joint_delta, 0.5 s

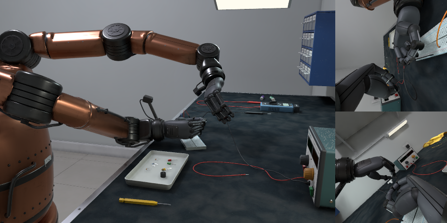R joints 7 99 44 76 -21 -68 33, 644 163 64, 64 76 7, 76 -65 1, 0, tips 16 33 90, 17 42 91, 6 38 52, -8 36 47. L joints 19 74 35 36 1 58 -133, 709 124 86, 59 -22 -78, 25 97 -8, 4, tips 13 -31 104, 18 -48 105, 3 -48 105, -11 -48 102. Torso joints 24. Camera 789 -686 301, -28 93 -24, 96 28 -1

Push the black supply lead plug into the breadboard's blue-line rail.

R500503498498498500502500t501507496i501493495m500500501r500500500 L500500500499500500500501t500501500i500500500m500500500r500499500
